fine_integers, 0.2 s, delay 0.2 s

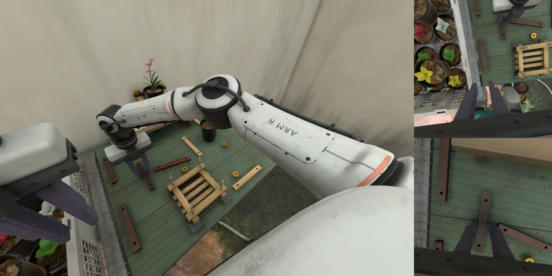R 538 47 827, 0 0 -100, 22 -98 0, 32. L 302 121 1048, -1 0 -100, 21 -98 -1, 28. Base. Camera 144 -38 1305, 65 -33 -68, -45 -89 0
53842,4717,82687,-31215,-3420,-22,3193,30173,12072,104813,-31182,-3379,72,2793,0,0,0

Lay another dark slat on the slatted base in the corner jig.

53944,4808,81433,-31215,-3420,-22,0,30169,12080,104817,-31184,-3379,71,2793,-19,1,-4
